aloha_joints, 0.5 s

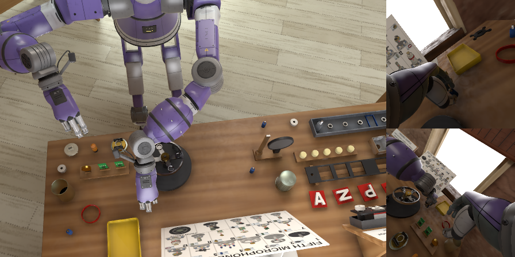R joints 68 76 -20 132 72 -70 30, 468 -245 243, 20 7 -98, 92 33 21, 36, tips 15 21 124, 24 72 125, 6 72 125, -10 40 66. L joints 109 -1 -101 57 49 -60 75, 653 -87 27, 4 0 -100, -100 1 -4, 18, tips 16 -33 123, 23 -66 125, 6 -65 124, -10 -40 65. Torso joints 403. Base. Camera 988 -13 1147, -45 10 -89, 16 99 3
[1.907, -0.026, -1.767, 1.002, 0.860, -1.047, 1.303, 0.19, 0.016, -0.033, 0.123, 0.023, -0.066, 0.125, 0.006, -0.065, 0.124, -0.010, -0.040, 0.065, 1.193, 1.324, -0.343, 2.305, 1.250, -1.217, 0.525, 0.37, 0.015, 0.021, 0.124, 0.024, 0.072, 0.125, 0.006, 0.072, 0.125, -0.010, 0.040, 0.066, 0.403, 0.000, 0.000, 0.000]

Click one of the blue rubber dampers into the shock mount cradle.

[1.907, -0.028, -1.767, 1.001, 0.859, -1.047, 1.304, 0.27, 0.015, -0.026, 0.125, 0.024, -0.067, 0.125, 0.006, -0.067, 0.126, -0.010, -0.041, 0.065, 1.193, 1.324, -0.343, 2.305, 1.250, -1.217, 0.525, 0.38, 0.015, 0.021, 0.124, 0.024, 0.072, 0.125, 0.006, 0.072, 0.125, -0.010, 0.040, 0.065, 0.403, 0.000, 0.000, 0.000]
